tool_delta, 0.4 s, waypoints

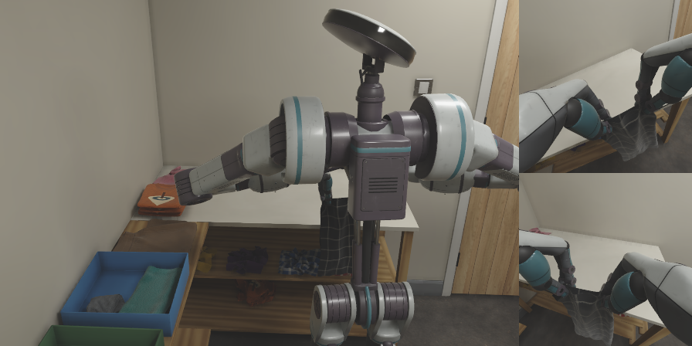R 372 871 1704, -47 88 3, 5 -1 100, 0, tips 20 47 154, 30 63 155, 6 60 154. L 269 872 1704, 21 98 -1, -4 0 -100, 0, tips 22 -48 154, 30 -66 156, 5 -60 152. Base. Camera 1815, 0 41 91, 100 0 0

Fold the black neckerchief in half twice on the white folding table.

R498503502t505536484i498476489m500491495 L499497503t504464484i498526488m501507496 B500500500
